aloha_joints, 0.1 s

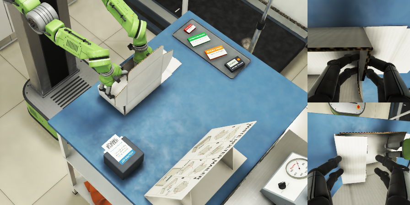R joints -2 -10 69 40 57 -117 -46, 535 -101 113, 6 31 -95, -2 95 31, 81, tips 19 -49 147, 18 48 147, -18 48 147, -18 -49 147. L joints -16 -3 27 75 25 -98 -46, 540 88 19, 31 0 -95, 3 100 1, 0, tips 19 10 141, 18 -4 142, -18 -6 140, -18 8 140. Torso joints 808. Base. Camera 1257 -805 1581, -32 43 -84, 73 68 7
[-0.279, -0.051, 0.467, 1.305, 0.432, -1.706, -0.807, 0.00, 0.019, 0.010, 0.141, 0.018, -0.004, 0.142, -0.018, -0.006, 0.140, -0.018, 0.008, 0.140, -0.044, -0.168, 1.213, 0.696, 0.998, -2.043, -0.807, 0.64, 0.019, -0.049, 0.147, 0.018, 0.048, 0.147, -0.018, 0.048, 0.147, -0.018, -0.049, 0.147, 0.808, 0.000, 0.000, 0.000]

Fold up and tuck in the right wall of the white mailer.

[-0.281, -0.046, 0.443, 1.287, 0.414, -1.668, -0.821, 0.00, 0.019, -0.007, 0.132, 0.018, 0.002, 0.142, -0.018, 0.006, 0.134, -0.018, -0.005, 0.134, -0.036, -0.155, 1.195, 0.685, 1.009, -2.034, -0.822, 0.66, 0.019, -0.050, 0.147, 0.018, 0.048, 0.147, -0.018, 0.048, 0.146, -0.018, -0.049, 0.147, 0.807, 0.000, 0.000, 0.000]
